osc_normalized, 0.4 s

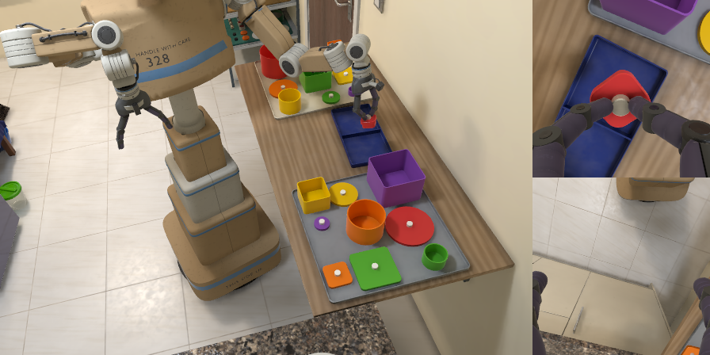R 351 -208 1242, 0 0 -100, 0 100 0, 126, tips 0 -74 146, 0 74 147. L 497 483 1081, 26 4 -96, 14 -99 0, 13, tips 0 14 145, 0 -15 146. Base. Camera 1399 -301 2095, -62 27 -74, 48 87 -9

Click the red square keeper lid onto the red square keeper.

[0.000, 0.000, 0.000, 0.000, 0.000, 0.000, -1.00, 0.000, 0.000, 0.000, 0.000, 0.000, 0.000, -0.420, 0.426, -0.050, 0.014, -0.045, 0.461, 1.00, 0.000, 0.000, 0.000, 0.000, 0.000, 0.000, 0.000, 0.000, 0.000]
